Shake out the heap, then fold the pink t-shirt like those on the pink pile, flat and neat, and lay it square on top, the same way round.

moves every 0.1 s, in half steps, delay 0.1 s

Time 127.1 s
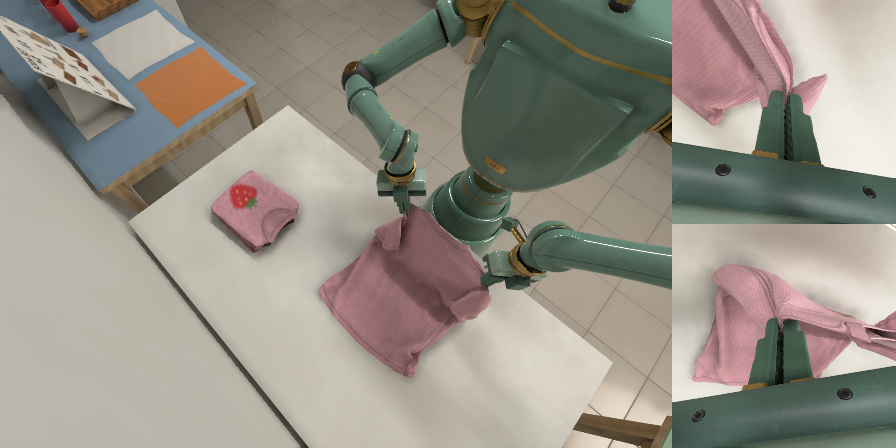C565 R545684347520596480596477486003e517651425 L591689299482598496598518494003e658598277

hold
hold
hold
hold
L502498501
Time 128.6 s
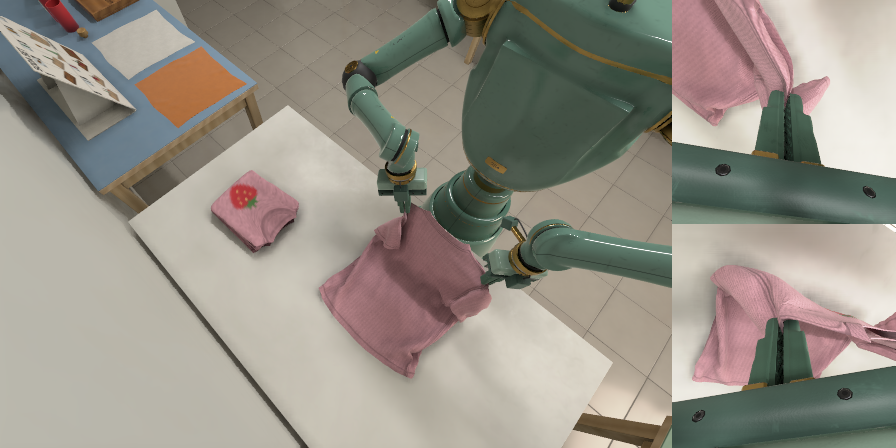C565 R545684347520596480596477486003e517651425 L591689300482598496598518494003e658598277

R503520502 L502522501503494502500
R506532505 L500534500503492502500
R507540508 L500544500506490502500
R505546506499498502500 L500550500508490503500
R507546508 L500550500506490505500
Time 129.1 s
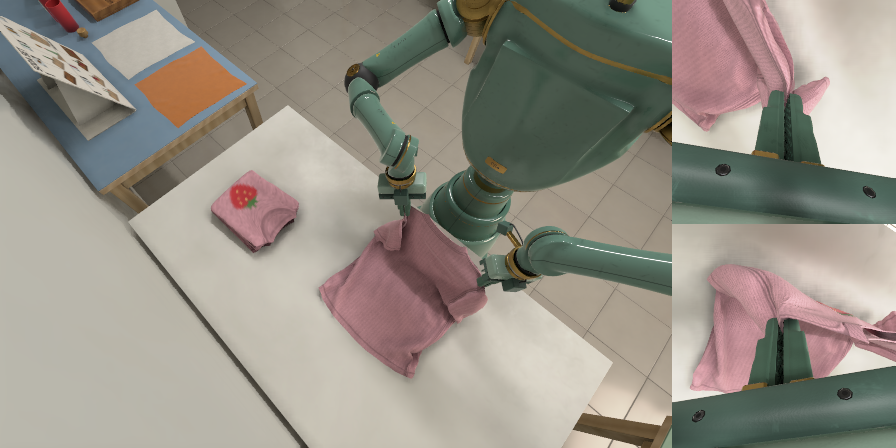C565 R546692348520596480596477486003e520655428 L591697300480598499598520501003e658606276

R507546508 L500550500506490505500
R507544508500498500500 L500548500506490505500
R506536505 L500538500505490504500
R505526504 L500528500503492502500
R502514504 L500514500
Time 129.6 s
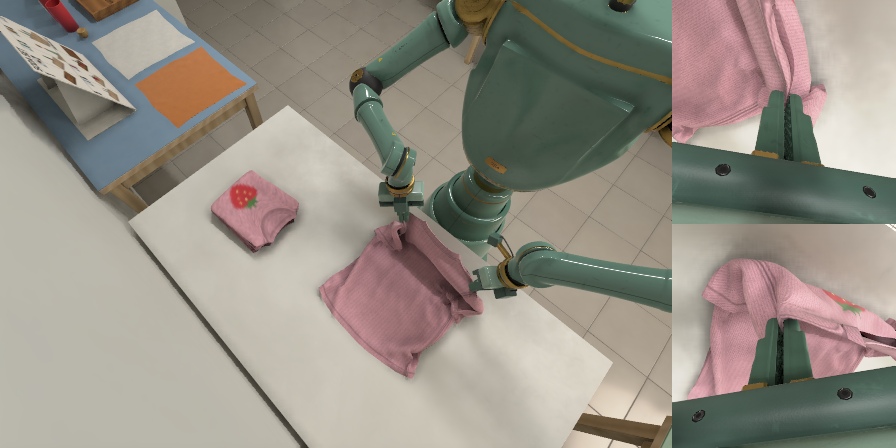C565 R547703349520596480597477488003e523660430 L591709300476597503597524511003e658615275

hold
hold
hold
hold
R502500501 L503502500
R507502508 L508504506501498498500
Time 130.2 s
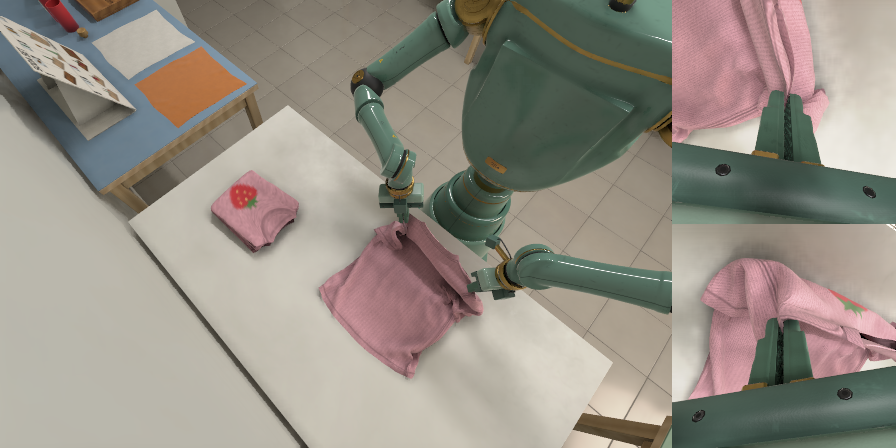C565 R548705349520596480597477488003e523661430 L591711300475597503596524512003e658615276

R514506515501498498500 L514506511504496495500
R522512524502498497500 L523510519505494494500
R529516529505500496500 L528514526506492495500
R532520531506500495500 L530516527506490495500
R530522530505498494500 L528518526506492495500
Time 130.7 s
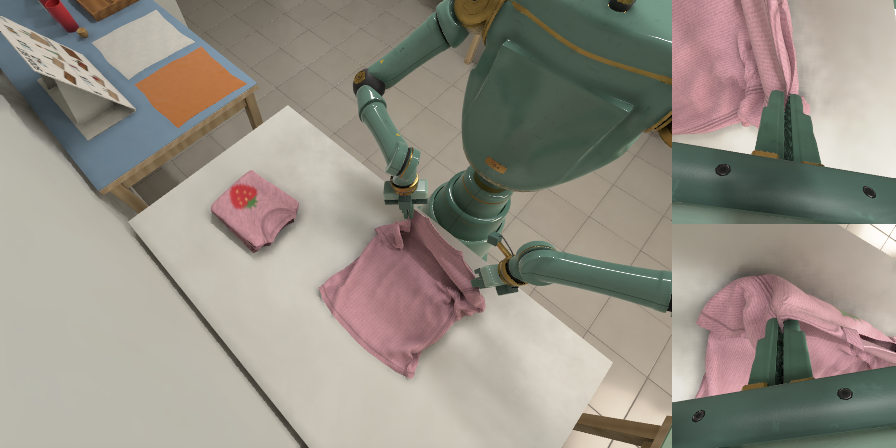C565 R553708354522596482596475488003e525663433 L596713305479597506596520518003e660617275

R529522531504498495500 L528518526508492493500
R527522530505498496500 L527520525508492493500
R526524529 L526520522504492495500
R525526526502500497500 L524520521502494497500
R523528527501500498500 L523522522e502512501
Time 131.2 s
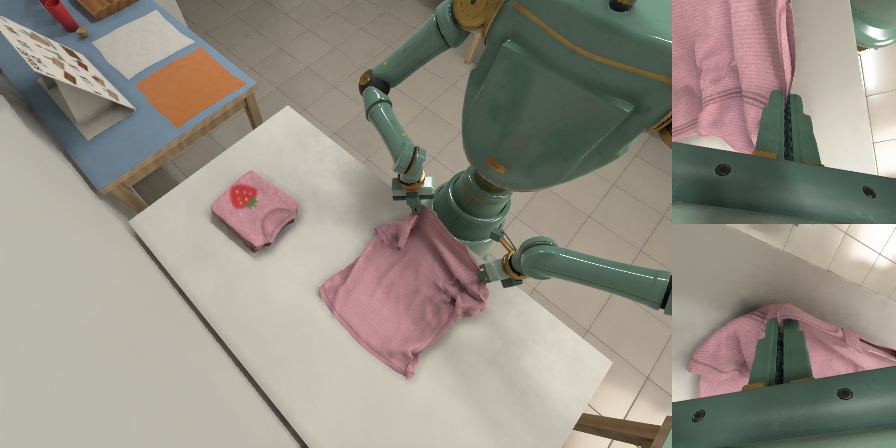C565 R560714362526595486595472488003e530668439 L603719311483598510596514526003e662622276

R523530527 L522522521
R521532526 L522524521
R522532524 L521524518
R521534523 L521526518
R519534522 L517526518
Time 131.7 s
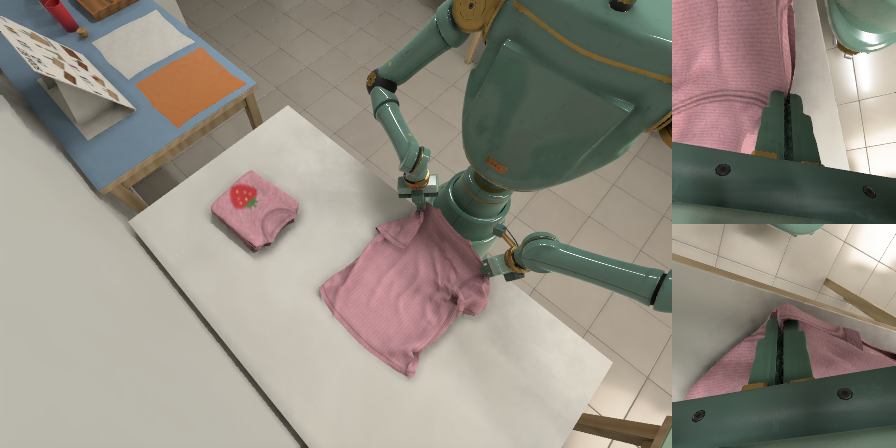C565 R567724369527595486595472488003e537674447 L609726318483598511595514527003e663628276

R514528518 L512520514
R510520513 L510514510
R505512506 L506508505
hold
hold
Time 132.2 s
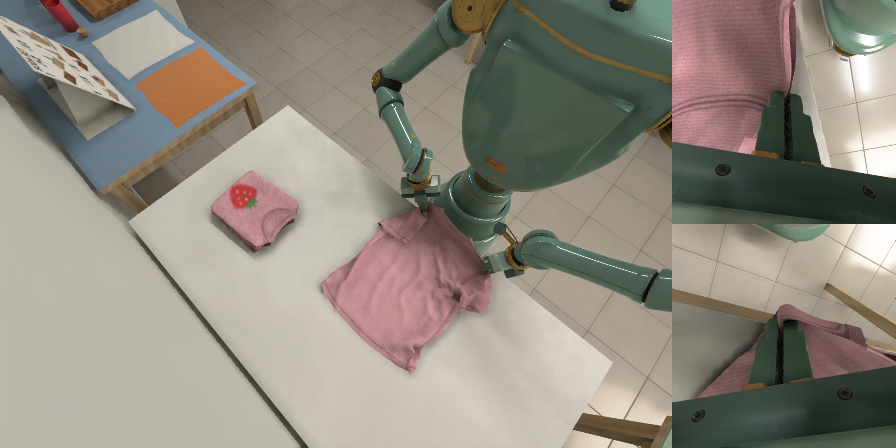C565 R569729372527595486595472488003e540676450 L611729320483598511595514527003e663631277

hold
R499498502500500500519 L500500497500500500519
hold
L500498500
hold
hold
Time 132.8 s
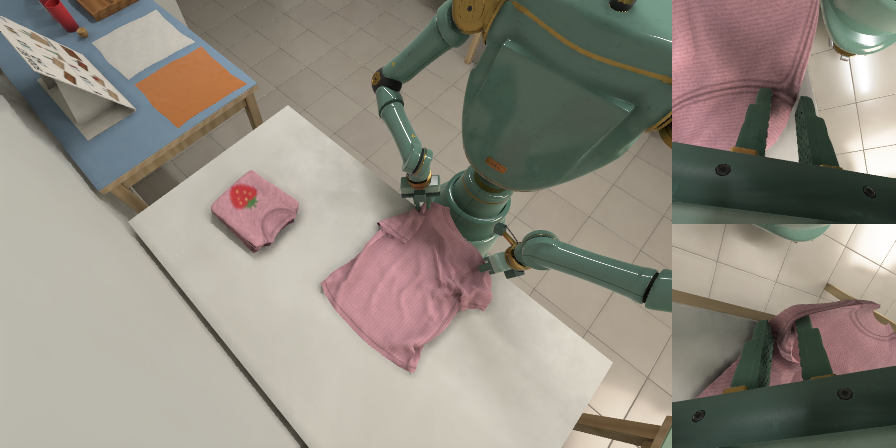C565 R569729372527595486595472488022e540676450 L611729320483598511595514527022e663631277

hold
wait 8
R498482503500496500500 L504480501e512494497
R496460509500490503505 L509460502500500500504e526486495
R492440514501486506500 L513440502e533472492
R491428516500482507500 L514428501
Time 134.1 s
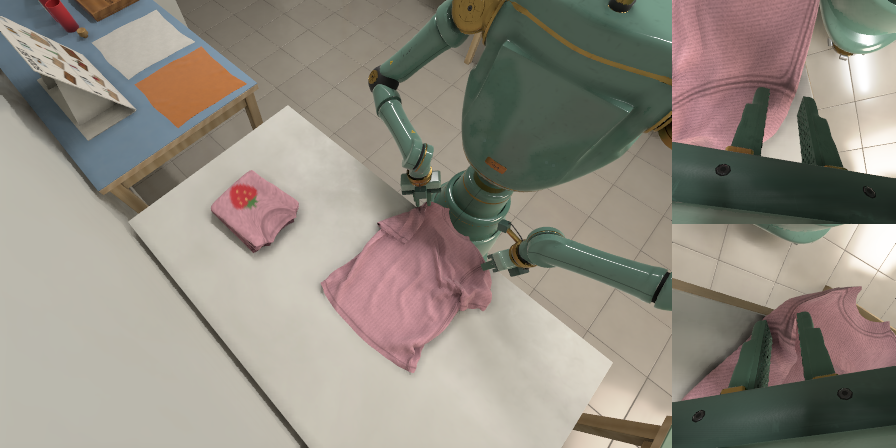C565 R568723373526596487596473492027e538674450 L612723320483598511595514527026e666629277

R490434513500476507500 L510434497501494498500
R490448507497472508504 L506446495501486498504
R490458500496470509500 L502456491501478498500
R490462497496468509504 L498462489501474498504
R485464494494466511500 L495464486501472498500
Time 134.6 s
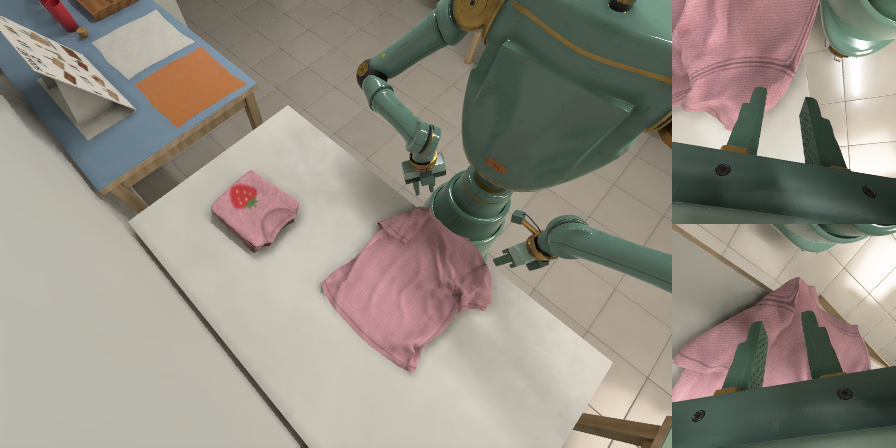C565 R566708375521597490597481516035e528666447 L614708319482598509591513538034e674621275

R482468491494466511504 L490466483501472498504
R481470486493466510500 L489470482501472498500
R479470484493466510504 L487472480501472498504
R478472483494466511500 L486474479501472498500
R477476481494466511504 L482474477501472498504
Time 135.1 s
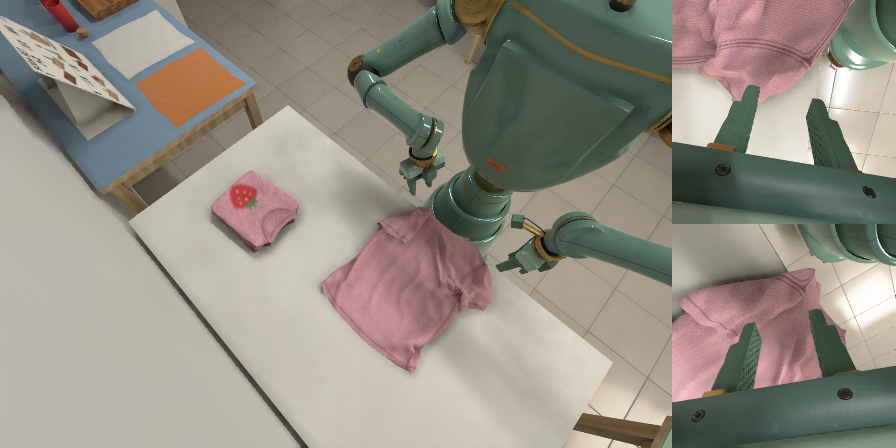C565 R560699371514599490586493550043e520657440 L611699313482598505577511563042e677617275

R474478478493468510500 L481476476500472500500
R472478477493468510504 L479478474500472500505
R472478477493466510500e480466483 L479478474501472498500
R473478475493466510504e479460482 L479478474501472498504
R472480477493468512500e482464484 L479480474500472500500
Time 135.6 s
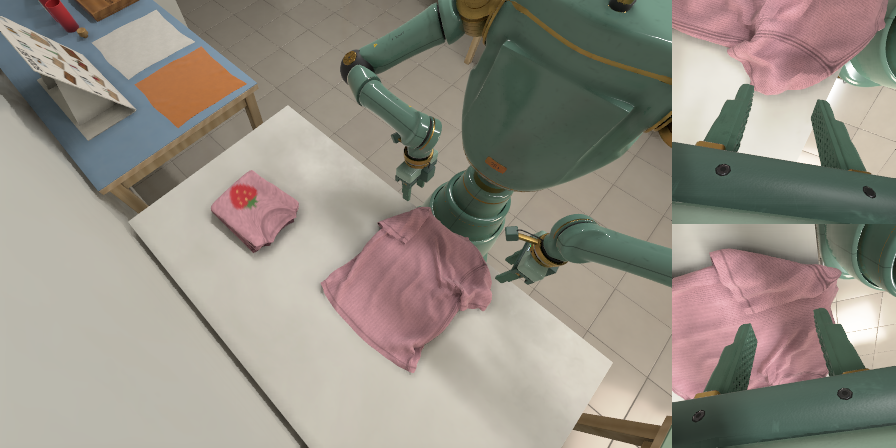C565 R553694365509599488569503573055e516651436 L606693307482598501559510580055e676615275

R474480478493468512504 L481480476500474500504
R474480478493466510500 L481478476501472498500
R474478478493466510504 L479478477501472498503
R474478478496466512500 L479480477502472501500
R474480481498468513503 L482480477501472506503e497488500
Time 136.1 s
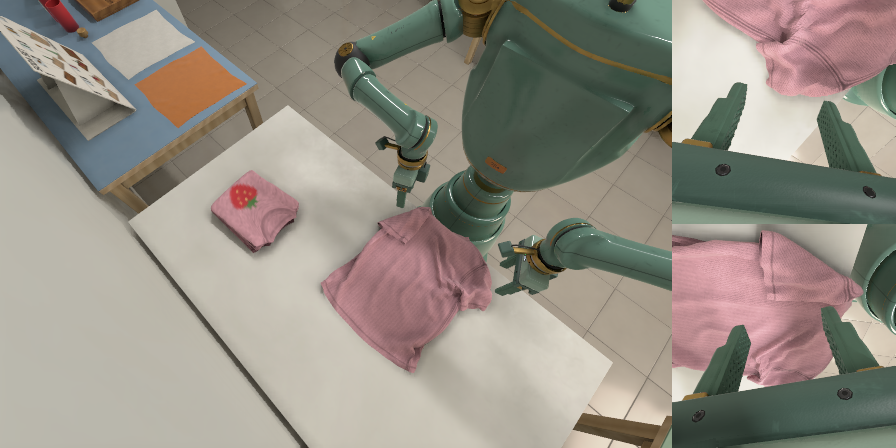C565 R545687359503599484539514591063e512641431 L600688299483598497534509594062e673613275

R474480481500468513500 L482478477501472506500e494488501
R474478481502468514503 L481478478501474506504
R474480481501468516500 L479478477500474507500
R473480480501468516503 L481480476500472507503
R473480480501468516500 L481480476501472506500
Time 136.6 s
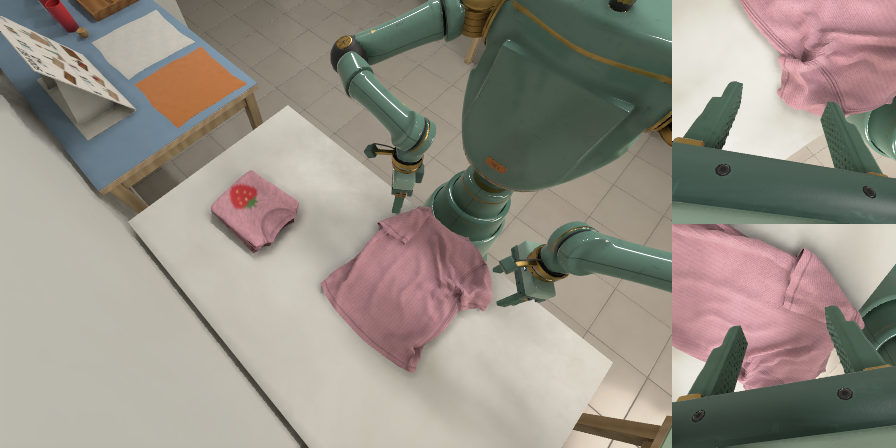C565 R538682353495599484507516598072e510633426 L594682293478597492508510599072e672611275

R473480480502468514504 L479480477501472506503
R471480479502468514500 L476480475500472507500
R472480477501468516503 L479480474500472507503
R472480477501468516500 L479480474501472506500
R472480477501468516503 L478480476501472506504
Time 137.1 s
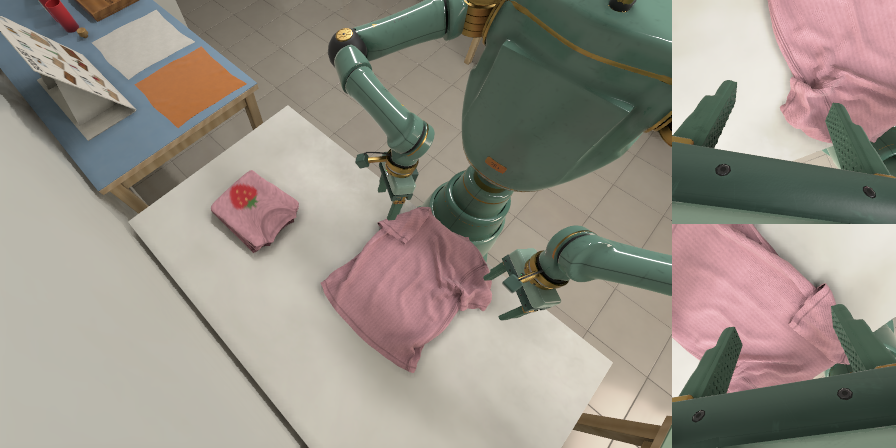C565 R531678347487598483478514597079e509627422 L589677286476596487483509598078e670611275

R471482476501468516500 L476482475500472507500
R471484476502468514504 L477482473500472507503
R469482475502468514500 L477484473501472506500
R469482475501468516503 L477484473501472506503
R471484476501468516500 L476484475500472507500
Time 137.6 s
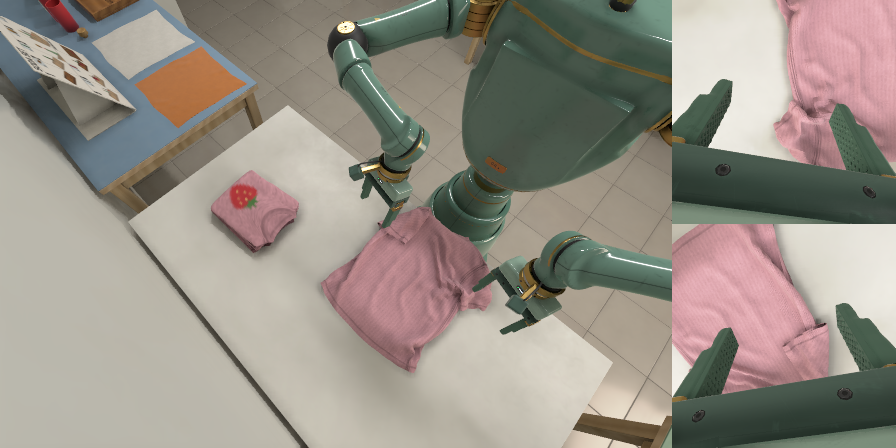C565 R522673340479596480446506584089e509620418 L582673278475595480455507589088e665610275

R471484476499468514500 L476484475498474506500
R476488479502474511500 L481488478499478504500
R484490485501482508500 L486490485499484504500
R493494492 L493496492500492503500
R498498499499498502504 L498498499500498500505
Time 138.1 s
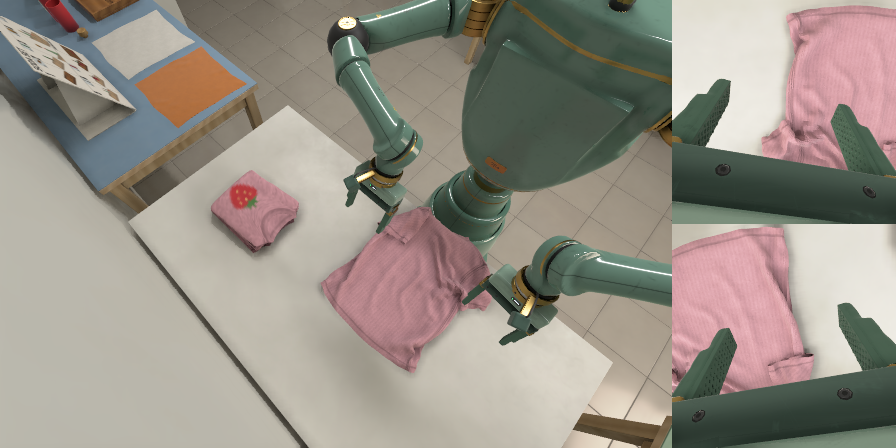C565 R517670335475594476429500571089e509617417 L578670273475594476440505580088e662610275

hold
L502498501500500500497
hold
hold
hold
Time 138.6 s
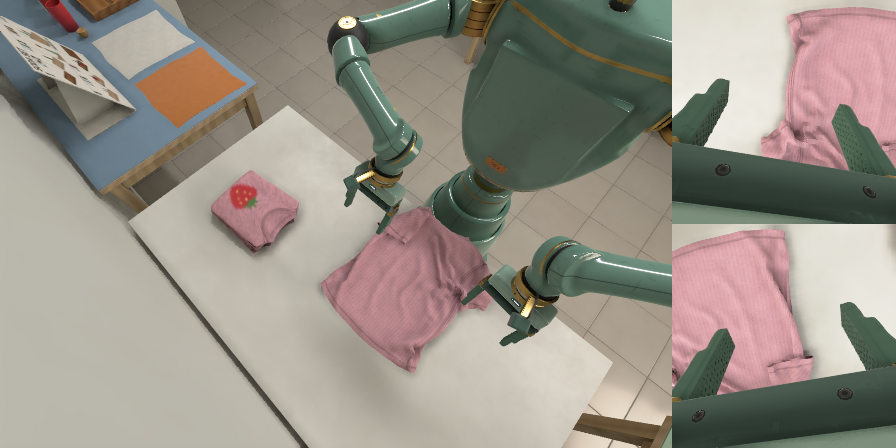C565 R517670335475594475429500571093e509617417 L578670273475594476440505580090e661610275

R502500501500500500503
R500506500e498508499 L500508500e501508498
R500520500500500500494e497520498 L500520500e500526497
R500532500e494534498 L500534500e499544494
R500544500e492544497 L500544500e500554493
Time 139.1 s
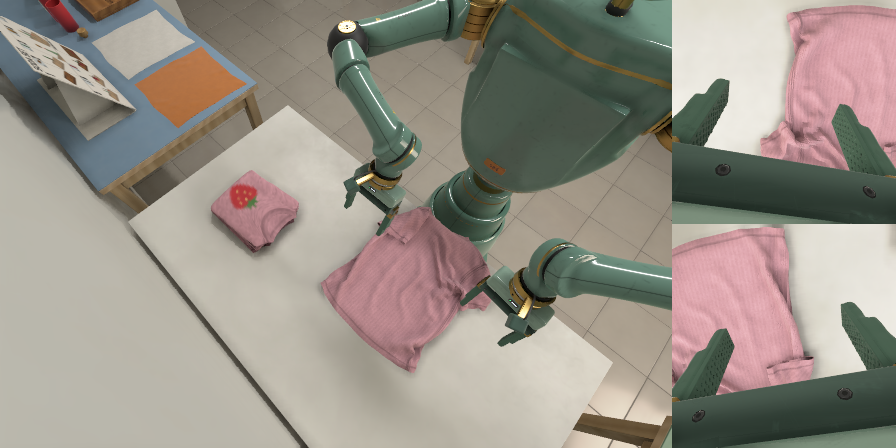C565 R517673335475594475429500571090e509619417 L578673273475594476440505580090e661612275

R500554500e492552497 L500552500e499560492
R500550500e492548497 L500550500e499556492
R502544501e492544497 L502544501e499552492
R502536501e492540497 L502538501e499546492
R500536500e492540497 L500538500e498544493
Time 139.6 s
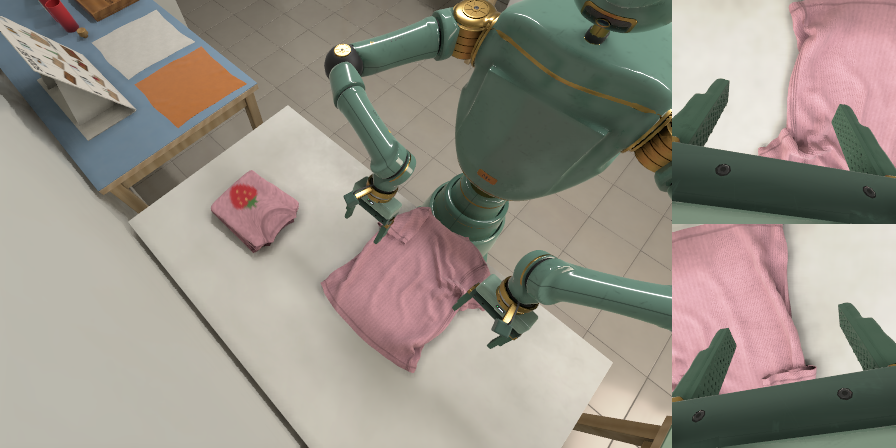C565 R517687335475594476429500571090e506634416 L578687273476594476440505580090e661630272

R500532500e492538497 L500532500e498540493
R500532500501500498500e491536496 L500532500e499538492
R500538500e490540497 L500538500e497546490
R500540500e490544497 L502540501e497550490
R500538500e490542497 L502538501e497548490
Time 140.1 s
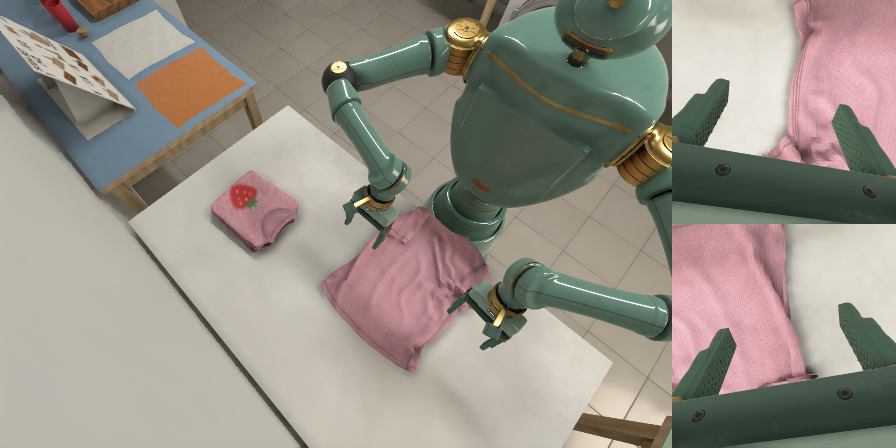C565 R516697335476594476429500571090e505642415 L578697273476594476440505580090e661639271

R502536501e490540497 L502536501e497546490
R500536503e490540497 L500536500e497546490
R502534501e490540497 L500534500e497546490
R502528501499500502500e488536496 L502528501e497542490
R502514501e490526497 L502514501e499534492
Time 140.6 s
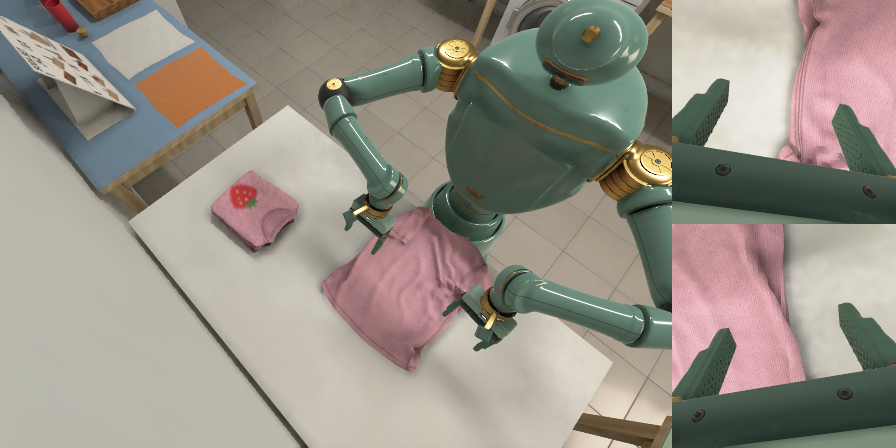C565 R517707335475594476429500571090e501656414 L578707273475594476440505580090e660654267

L502502501
R502496501
hold
hold
hold
